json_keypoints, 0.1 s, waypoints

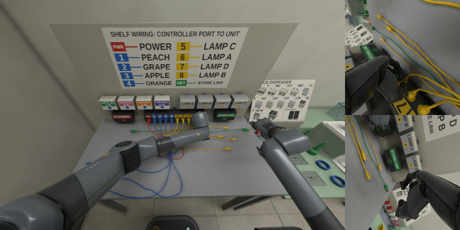R 480 -465 142, 26 -53 -81, 96 22 17, 16, tips 17 24 107, 26 68 109, 6 44 75, -13 41 67. L 644 -166 54, 73 35 -59, -12 91 40, 1, tips 17 -32 109, 25 -54 109, 6 -45 63, -14 -43 56. Base. Camera 131 -2 617, 72 -2 -70, -3 -100 0
{"right": {"points": [447.9, -401.3, 238.6, 462.5, -468.5, 138.6, 496.7, -460.8, 144.8], "thumb": [17.2, 23.8, 107.4], "index": [25.9, 68.3, 109.0], "middle": [5.6, 43.5, 74.7], "ring": [-13.1, 40.6, 66.8]}, "left": {"points": [557.0, -208.0, 124.4, 642.8, -155.8, 57.8, 645.3, -175.2, 49.3], "thumb": [17.3, -31.6, 108.8], "index": [24.5, -53.7, 108.9], "middle": [5.6, -45.1, 63.1], "ring": [-13.6, -43.3, 56.2]}, "base": [0.0, 0.0, 0.000]}

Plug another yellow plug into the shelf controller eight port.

{"right": {"points": [448.8, -401.0, 238.8, 462.9, -468.3, 138.8, 497.9, -460.4, 145.1], "thumb": [16.9, 23.0, 107.8], "index": [26.0, 68.3, 108.9], "middle": [5.6, 43.5, 74.8], "ring": [-13.2, 40.6, 66.9]}, "left": {"points": [564.2, -208.9, 125.2, 650.5, -157.5, 58.7, 652.8, -175.6, 50.7], "thumb": [22.0, -54.0, 95.1], "index": [23.0, -34.8, 94.4], "middle": [5.6, -45.0, 63.2], "ring": [-13.6, -42.9, 56.0]}, "base": [-0.2, 0.0, 0.000]}
